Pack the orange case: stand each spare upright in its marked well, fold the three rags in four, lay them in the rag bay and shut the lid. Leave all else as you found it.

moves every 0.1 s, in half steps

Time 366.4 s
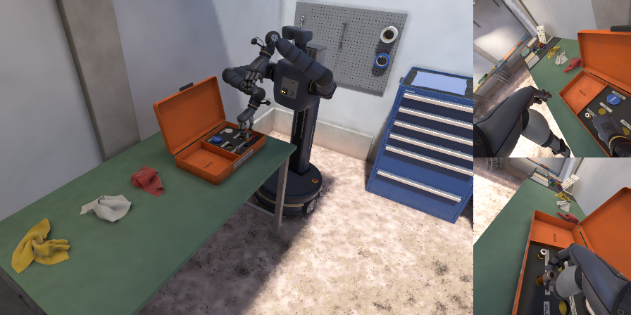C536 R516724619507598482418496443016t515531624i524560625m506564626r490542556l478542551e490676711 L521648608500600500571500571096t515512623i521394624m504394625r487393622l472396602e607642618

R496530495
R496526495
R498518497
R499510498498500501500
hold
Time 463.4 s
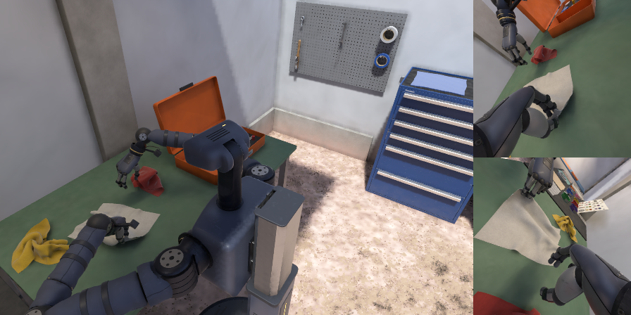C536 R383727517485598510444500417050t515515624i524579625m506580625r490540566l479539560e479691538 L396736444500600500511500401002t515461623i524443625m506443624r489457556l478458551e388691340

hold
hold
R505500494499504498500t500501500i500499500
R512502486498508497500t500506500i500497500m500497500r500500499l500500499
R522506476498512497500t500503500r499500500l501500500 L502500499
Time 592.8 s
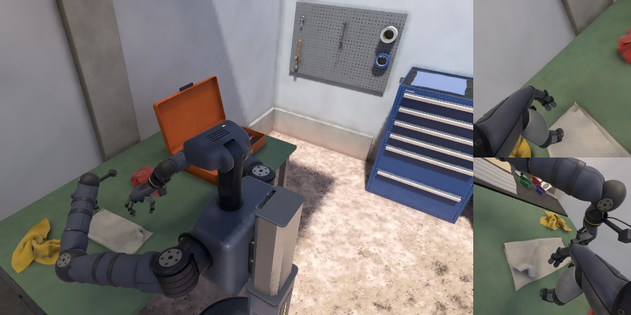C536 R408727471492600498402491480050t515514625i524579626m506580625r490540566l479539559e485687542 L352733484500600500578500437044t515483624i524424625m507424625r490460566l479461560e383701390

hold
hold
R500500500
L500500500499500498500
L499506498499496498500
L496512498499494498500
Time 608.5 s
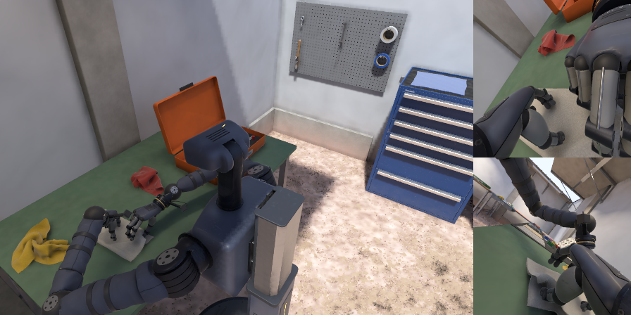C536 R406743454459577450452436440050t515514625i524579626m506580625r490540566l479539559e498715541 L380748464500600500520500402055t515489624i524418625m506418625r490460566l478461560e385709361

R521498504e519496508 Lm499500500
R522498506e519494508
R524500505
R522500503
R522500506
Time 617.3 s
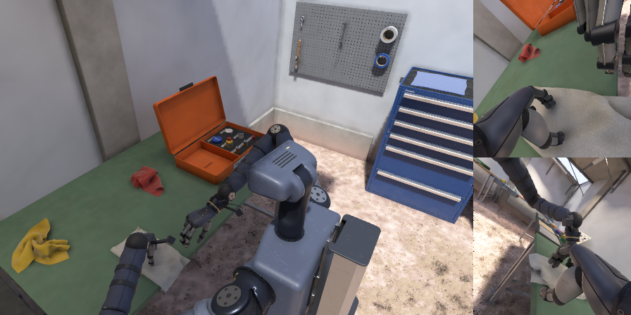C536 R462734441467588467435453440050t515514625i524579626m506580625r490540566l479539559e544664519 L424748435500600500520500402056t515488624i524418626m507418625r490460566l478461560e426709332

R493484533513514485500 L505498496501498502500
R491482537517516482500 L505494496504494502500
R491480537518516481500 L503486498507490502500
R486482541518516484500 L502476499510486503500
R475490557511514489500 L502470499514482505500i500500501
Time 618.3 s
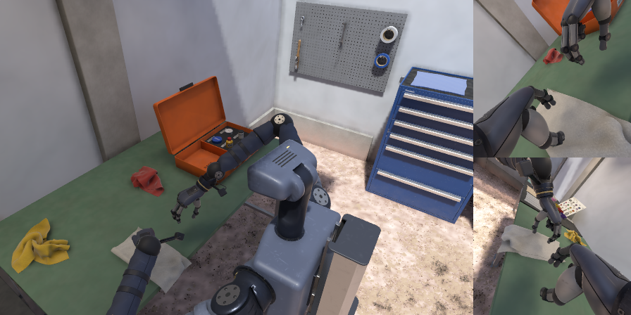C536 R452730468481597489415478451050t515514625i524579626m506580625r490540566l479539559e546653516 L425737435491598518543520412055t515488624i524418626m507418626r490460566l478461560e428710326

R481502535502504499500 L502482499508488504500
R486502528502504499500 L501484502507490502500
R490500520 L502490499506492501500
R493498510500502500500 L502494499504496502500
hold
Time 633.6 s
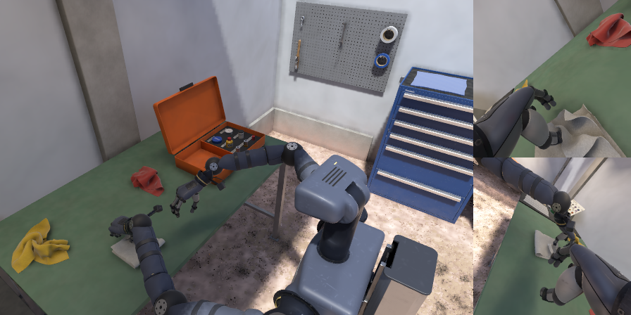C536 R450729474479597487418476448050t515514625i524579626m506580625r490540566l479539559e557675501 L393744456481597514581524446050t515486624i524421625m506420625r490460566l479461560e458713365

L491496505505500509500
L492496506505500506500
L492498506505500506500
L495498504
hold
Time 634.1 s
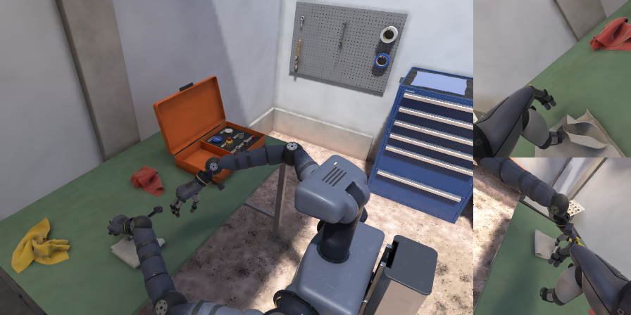C536 R450729474479597487418476448050t515514625i524579626m506580625r490540566l479539559e557675501 L391744458475595517579530447050t515486624i524421625m506420625r490460566l479461560e459714365

hold
hold
hold
L500500500
hold
hold
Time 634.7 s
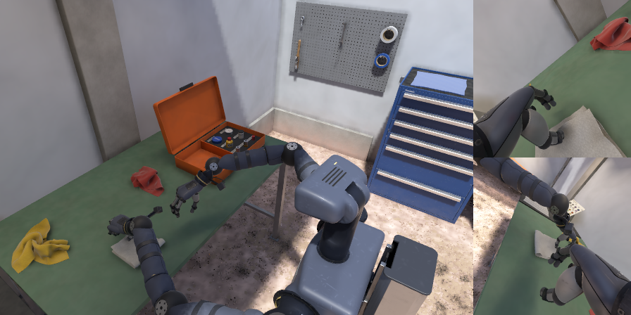C536 R450729474479597487418476448050t515514625i524579626m506580625r490540566l479539559e557675501 L390743458475595517579531447050t515486624i524421625m506420625r490460566l479461560e459714365

hold
hold
Re502518503
Re504534505
Re504546505 Le496494498
R500500500e502548506
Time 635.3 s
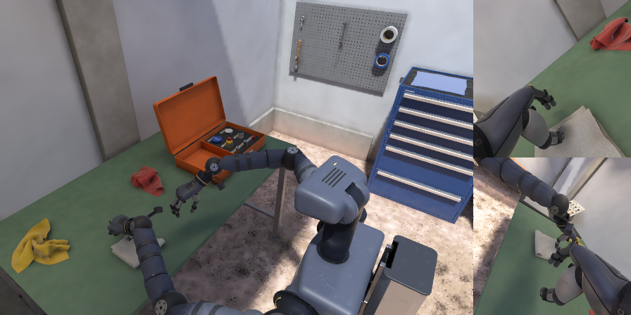C536 R450729474479597487418476448050t515514625i524579626m506580625r490540566l479539559e557682501 L390743458474595517579531447050t515486624i524421625m506420625r490460566l479461560e458714365

Re501546502 Le499494498
Re499548498
Re498548497
Re496546495
R500500497e494550492
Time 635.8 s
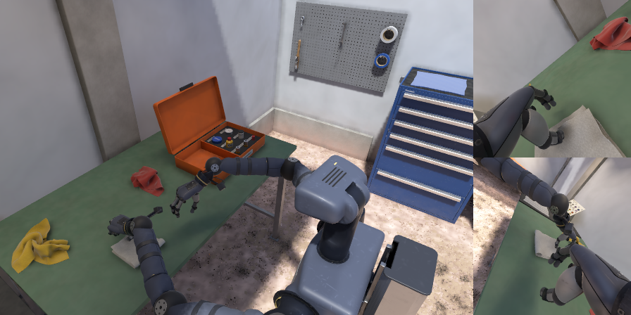C536 R450729474479597487418476449050t515514625i524579626m506580625r490540566l479539559e557694501 L390744458475595517579531447050t515486624i524421625m506420625r490460566l479461560e458713364

Rt500502500i500498500m500498500e495544491
R498500494500502500500t501505500r500500499 L499494496
R495500491502506499500t500502500m500498500r499500500e495508496 L500488490500502500500
R492500486502512499500r500500501 L499476483500506500500
R487500480502516499500r500500501 L500468477500508500500
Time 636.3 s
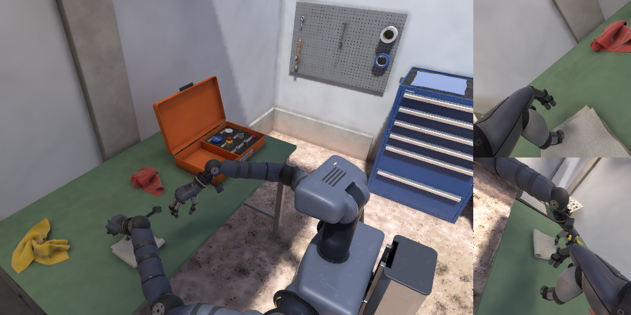C536 R449729472479597489414477454046t515517625i524577626m506578625r490540566l479539560e556700500 L390740455475595518578531445050t515486624i524421625m506420625r490460566l479461560e457713362

R482500473500522497500 L498462468500512500500
R480502467500526497500 L500460460500516500500
R476504463500530497500 L499470450499522498500
R474504462500532497500 L500482444498526497500
R469506463500532497500 L501490442496530498500
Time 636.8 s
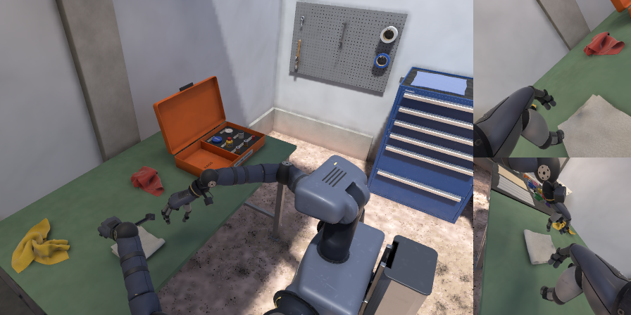C536 R443730463480598494405479477046t515516625i524577626m506577625r490540567l479539560e551697498 L390732443479596521566529431050t515486624i524421625m506420625r490460566l479461560e452712348

R469508463500530497500 L501494442496532498500
R469508463500532497500 L501496442498532497500
R470506465500532497500 L501496442498532497500
R469506463500532497500e456492469 L501494442496532498500
R469508463500532497500 L501494442496532498500
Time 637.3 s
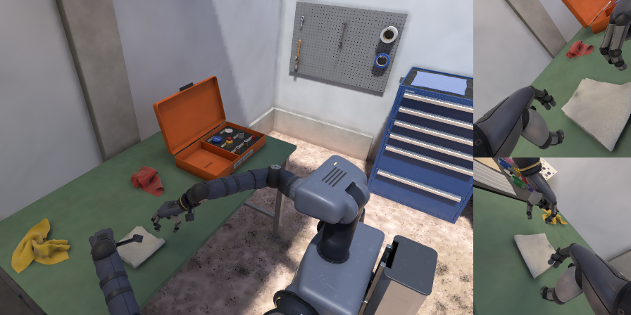C536 R434732453482598500402482506046t515516625i524577626m506577625r490540567l479539560e540696491 L391731428487597523543526414050t515486624i524421625m506420625r490460566l479461560e450711334

R471508462500532497500 L501496442498530497500
R472508464500532497500 L501496442498530497500
R470506465500532497500 L502496443496532498500
R470506465500530497500 L502496443496532498500
R473506468502528499500 L501496449496528498500
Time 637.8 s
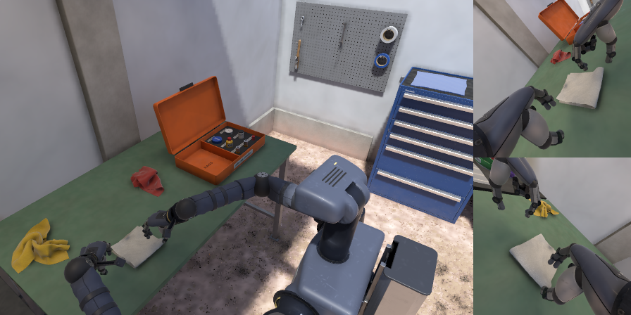C536 R427735444486599504407485533046t515516625i524577626m506577625r490540567l479539560e527696478 L392730412495597523517523404050t515486624i524421625m506420625r490460566l479461560e450710326

R476508473502524499500 L501496456496524498500
R480510477500520497500 L502496463496520498500
R484514482500518497500 L501496472497516500500
R488518484500514500500 L501498482499510498500
R493522488500510500500 L499498488499506498500
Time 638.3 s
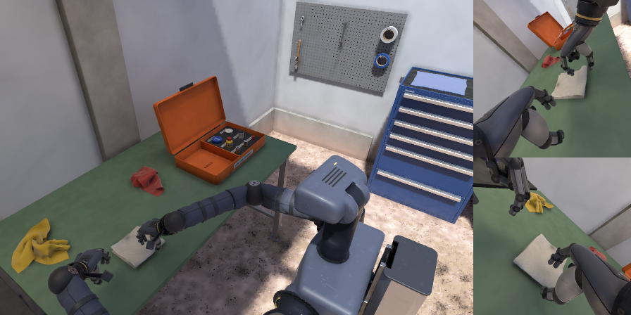C536 R422738439488599507414486549046t515516625i524577626m506577625r490540567l479539560e519697467 L392729404499598521503521402050t515486624i524421625m506420625r490460566l479461560e450708324

R495524494499508498500 L501500494
R495526494499508498500e492504483
R496526495500508500500 L502500499
R497524492500506500500
R499524496499504498500
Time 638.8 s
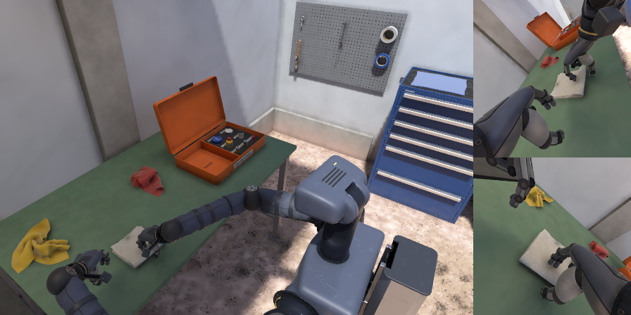C536 R421745437490599507417488554046t515516625i524577626m506577625r490540567l479539560e517699462 L392729404500598521503521402050t515486624i524421625m506420625r490460566l479461560e449708324

R499518498
R499510498500502500500
hold
L500500500
hold
hold
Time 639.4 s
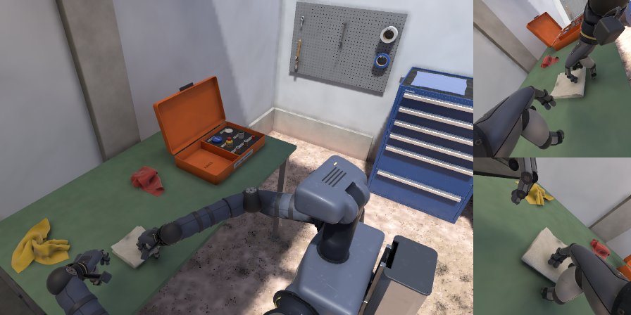C536 R421747437490599507418488555046t515516625i524577626m506577625r490540567l479539560e517700461 L392729404500598521503521402050t515486624i524421625m506420625r490460566l479461560e449708324

R501502502499500498500
hold
R500504500499500498500
R500504500
R502504499
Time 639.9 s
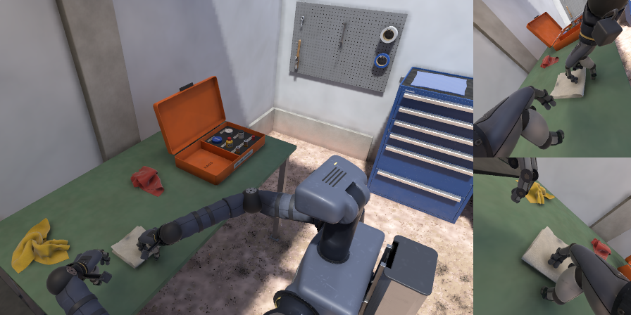C536 R421748437491599506417489555046t515517625i524577626m506577625r490540567l479539560e517700461 L392729404500598521503521402050t515486624i524421625m506420625r490460566l479461560e449708324

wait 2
Rt501498500
Rt501503500i500496500m500497500
R497504502t501505500i500494500m500495500
R495502504i500494500m500495500
R495502504t500505500i500494500m500495500
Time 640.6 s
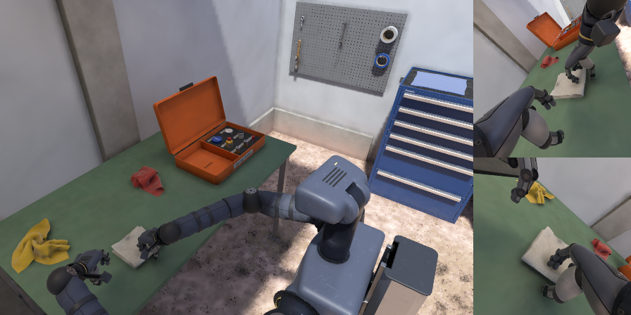C536 R421748437491599506417490555036t515521624i524571626m506572625r490540567l479539560e517700460 L392729404500598521503521402050t515486624i524421625m506420625r490460566l479461560e449708324

R495502504501500502500t500504500i500494500m500495500
R496502505502500503500t500504500i500494500m500495500
R496502505502500503500t500505500i500494500m500495500
R496502505502500503500t500505500i500494500m500495500
R497502502502500503500t500505500i500494500m500495500
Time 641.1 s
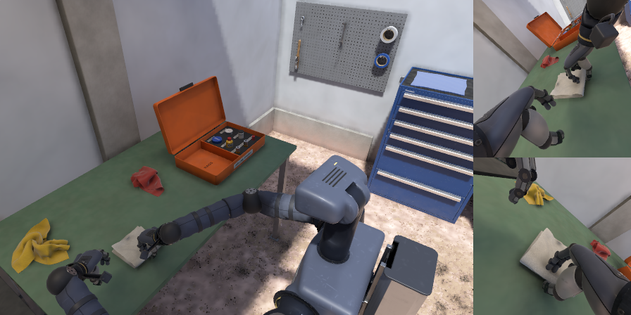C536 R419748438489599507418487555021t515527625i524561626m506564625r490540567l479539560e517701460 L392729404500598521503521402050t515486624i524421625m506420625r490460566l479461560e449708324

R497502502502500503500t500505500i500493500m500495500
R495502504504500505500t500505500i500493500m500495500
R495502504504500505500t500505500i500493499m500495500
R497502502504500505500t500506500i500492499m500495500
R497502502505500506500t500506500i500492499m500495500
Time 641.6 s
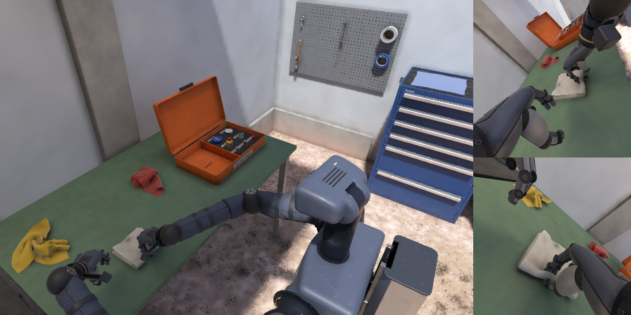C536 R418748438485598510418482555006t515533625i525553626m506556625r490540567l479539560e517701460 L392729404500598521503521402050t515486624i524421625m506420625r490460566l479461560e449708324

R497502502506500508500t500507499i499493498m500495500
R497502502505500509500t500508499m500495500
R498504504505500509500t500504499i499497499m500494499
R498504504505500506500i499499500m500493499
Rt501508498i498498499m500497498r500500499
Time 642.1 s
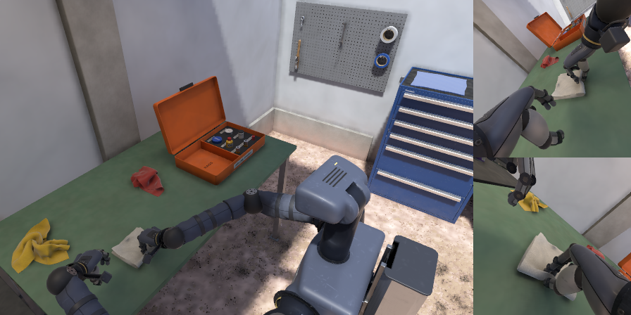C536 R417747439478597514420474553004t515533626i525551626m507551627r490540567l479539560e518702461 L392729404500598521503521402050t515486624i524421625m506420625r490460566l479461560e449708324

Rt501513496i498495498m499496497r500500498l500500499
Rt501517495i498493497m499494496r500500497l501500497
Rr500500497
Rr500500497l501501497
Rr500500497
R500504500r500500497l500500498
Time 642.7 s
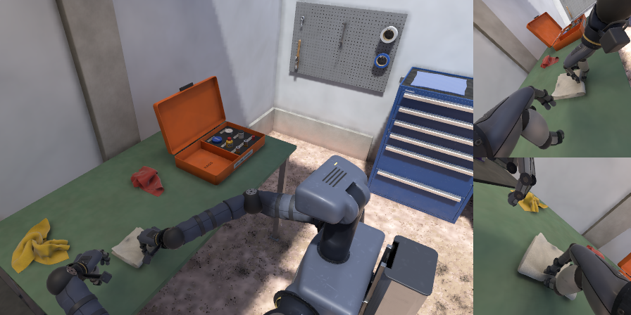C536 R417747439478597514420474553002t514533625i524548625m507552626r490540562l479540555e517702461 L392729404500598521503521402050t515486624i524421625m506420625r490460566l479461560e449708324

R500498500501500502500r500500497l500500498
R498490501502500503500l500500498
R498482504502500503500r500501497l500501498
R498476501504500505500l500501498
R498476501504500505500e497484502
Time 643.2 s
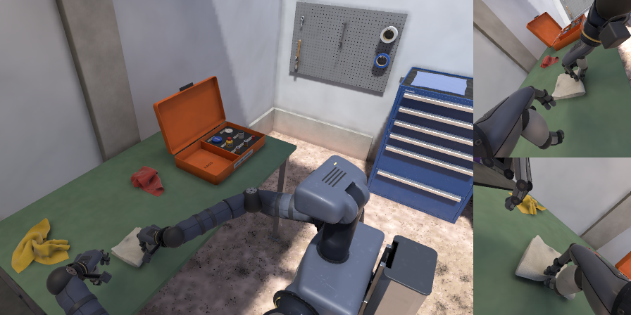C536 R417744440476596516420471553002t514533625i524547625m507552626r490541558l478541552e518701462 L392729404500598521503521402050t515486624i524421625m506420625r490460566l479461560e449708324

R497476502504500505500r500501499l500501499
R492472506503500508500
R487466510506500511500r499501499
R486462511509500511500r499501499
R486466508507500510500r500501499
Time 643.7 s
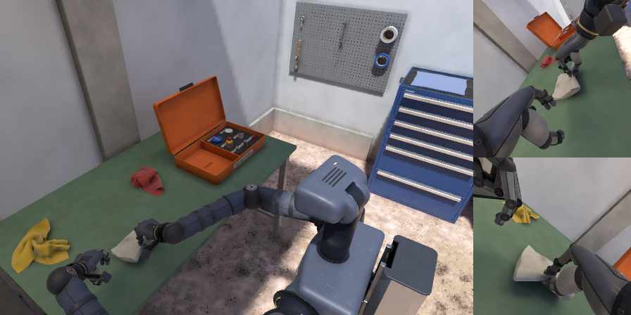C536 R414736442469593521423463551002t514533625i523547625m507552626r490542556l478542551e517697462 L392729404500598521503521402050t515486624i524421625m506420625r490460566l479461560e449708324

R489474506505500509500
R492482506
R496490505502500503500
R498496501
hold
